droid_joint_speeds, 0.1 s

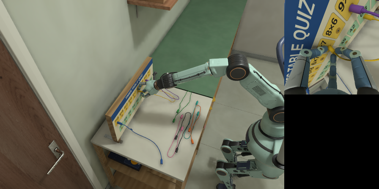R joints -14 32 77 -48 20 -124, 732 125 189, 74 -5 -67, -67 4 -75, 19, tips 0 -20 147, 13 12 146, -9 11 145. Torso joints 193. Base. Camera 258 963 1198, 33 -59 -73, -90 -43 -6

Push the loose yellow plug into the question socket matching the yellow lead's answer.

[0.00, -0.02, 0.04, -0.01, -0.01, 0.02, 0.76, 0.000, 0.000, 0.000, 0.011, -0.010, -0.004, -0.001, -0.018, 0.000, 0.000, 0.000, 0.000, 0.00]
